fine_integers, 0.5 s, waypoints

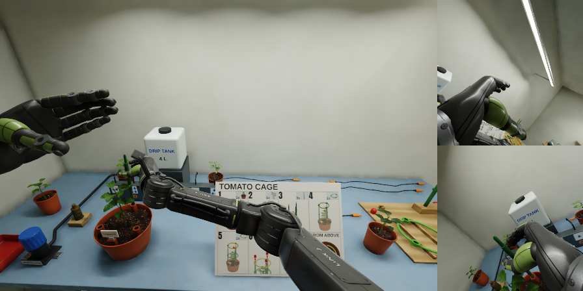R 686 104 1130, 56 79 -25, 82 -56 7, 36, tips 12 21 124, 21 72 126, 4 73 125, -10 40 66, -21 39 60. L 401 77 1380, -33 -94 7, -90 29 -34, 96, tips 15 12 123, 21 -106 124, 4 -106 125, -13 -107 122, -28 -104 102. Base. Head -18 25. Camera 112 -27 1451, 86 -28 -43, -31 -95 0
68622,10431,113036,-18657,-10488,-14945,3627,1219,2106,12447,2077,7214,12565,387,7253,12547,-968,4007,6566,-2122,3909,5961,40060,7732,137968,7055,-14759,12502,9600,1501,1197,12309,2112,-10563,12425,397,-10617,12530,-1256,-10691,12154,-2815,-10436,10223,0,0,0,-3141,4368

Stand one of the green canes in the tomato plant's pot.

67785,10282,113770,-18479,-10702,-15335,3665,1206,2030,12477,2082,7167,12533,390,7285,12512,-1050,4013,6577,-2060,3911,5966,40053,7721,137973,7061,-14767,12494,9600,1500,1195,12310,2112,-10562,12425,397,-10616,12531,-1257,-10692,12153,-2815,-10436,10223,1,3,0,-3144,4369
